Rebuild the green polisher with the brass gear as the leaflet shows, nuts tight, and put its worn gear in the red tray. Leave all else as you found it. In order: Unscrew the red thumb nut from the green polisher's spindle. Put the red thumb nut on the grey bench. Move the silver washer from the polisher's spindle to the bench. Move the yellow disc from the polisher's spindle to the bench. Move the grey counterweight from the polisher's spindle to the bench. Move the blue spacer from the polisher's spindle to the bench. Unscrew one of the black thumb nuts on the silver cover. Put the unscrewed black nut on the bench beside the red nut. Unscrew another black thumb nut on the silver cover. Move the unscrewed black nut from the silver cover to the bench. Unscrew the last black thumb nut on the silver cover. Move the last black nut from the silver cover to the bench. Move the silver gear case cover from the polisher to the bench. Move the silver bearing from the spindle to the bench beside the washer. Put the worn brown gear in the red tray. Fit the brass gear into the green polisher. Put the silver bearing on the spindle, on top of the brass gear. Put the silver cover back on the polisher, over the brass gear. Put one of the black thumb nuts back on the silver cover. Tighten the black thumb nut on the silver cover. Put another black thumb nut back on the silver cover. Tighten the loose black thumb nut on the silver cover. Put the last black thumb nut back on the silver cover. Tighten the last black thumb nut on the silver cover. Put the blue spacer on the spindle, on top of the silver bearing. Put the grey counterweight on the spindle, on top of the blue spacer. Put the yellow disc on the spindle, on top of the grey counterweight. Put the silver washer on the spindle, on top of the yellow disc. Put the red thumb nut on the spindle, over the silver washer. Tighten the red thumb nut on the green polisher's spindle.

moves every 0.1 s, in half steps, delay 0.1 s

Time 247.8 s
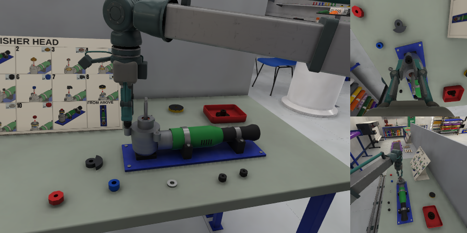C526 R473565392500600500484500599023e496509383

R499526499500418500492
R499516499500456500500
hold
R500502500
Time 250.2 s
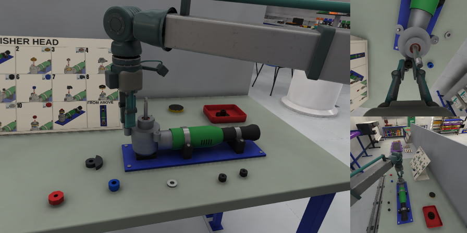C526 R473570392500600500545500411018e496514383

R499502499500572500510
R499502499500534500505
hold
R499500501
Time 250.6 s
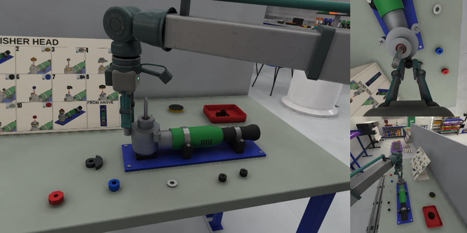C526 R473570392500600500495500400022e496514382

hold
hold
hold
hold
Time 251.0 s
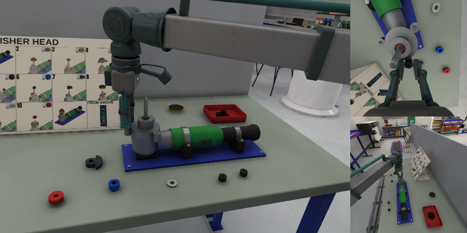C526 R472570392500600500493500400023e496514383

hold
R500488500500450500500
R500478500500400500500
R500470500500360500500
R501470499500344500500
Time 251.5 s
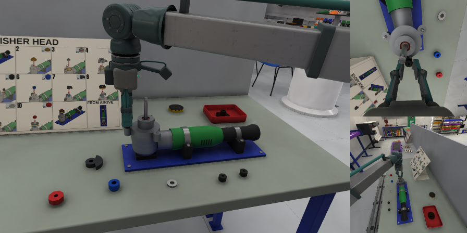C526 R472568392500600500523500403023e496513383

R500480500500342500500
R500488500500342500500
R500496500500342500500
R500498500500344500500
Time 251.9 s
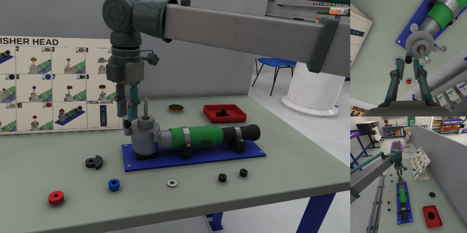C526 R473565392500600500589500454023e496509382

R500500500500344500500
R500500500500344500500
R500500500500344500500
R500500500500344500500
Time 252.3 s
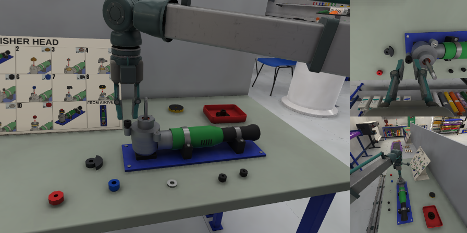C526 R473565392500600500593500537023e496509382

R500500500500344500500
R500500500500344500500
R500500500500344500500
R500502500500344500500
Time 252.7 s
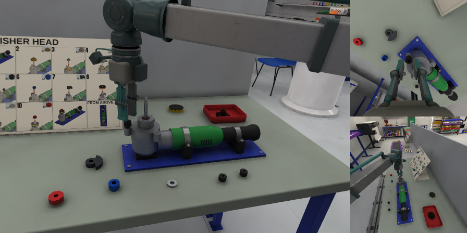C526 R473565392500600500533500594023e496509383

R500516500500342500500
R500530500500346500500
R500534500500378500500
R500526500500416500492
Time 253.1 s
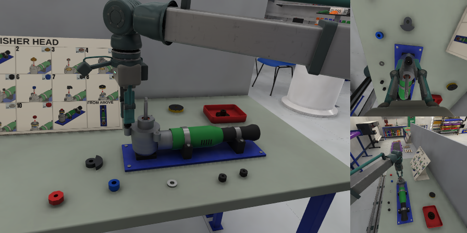C526 R473568392500600499451500587023e496511383

R500514500
R500506500501480501500
hold
R500502500500506500500
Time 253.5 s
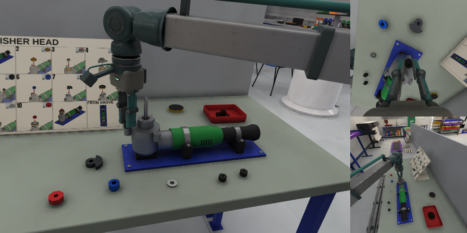C526 R473570392500600500430500571018e496514383

R500502500500548500500
R500502500500596500496
R500502500500634500500
R500502500500652500500
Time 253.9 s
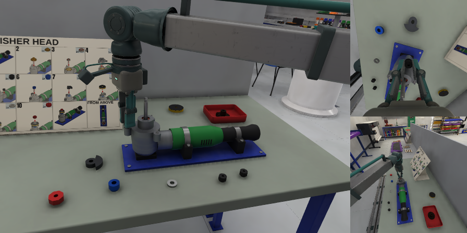C526 R473570392500600500453500588018e496514383

R500502500500660500500
R500502500499660499500
R500502500499662499500
R500502500499660499500
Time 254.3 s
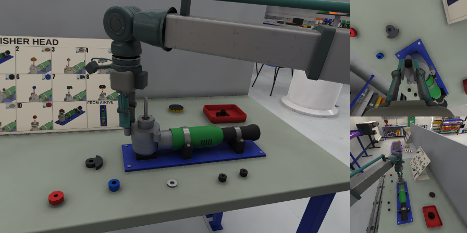C526 R473570392500600500536500593018e496514382

R500502500500662500500
R500502500500660500500
R500502500500662500500
R500502500500660500500
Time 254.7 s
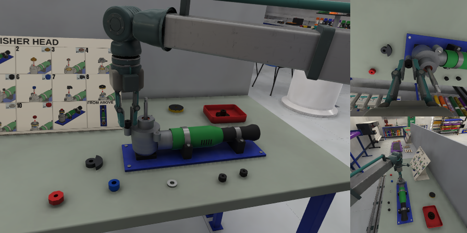C526 R473570392500600500595500531018e496514383

R500502500500662500500
R500502500500660500500
R500502500500660500500
R499502499500660500500
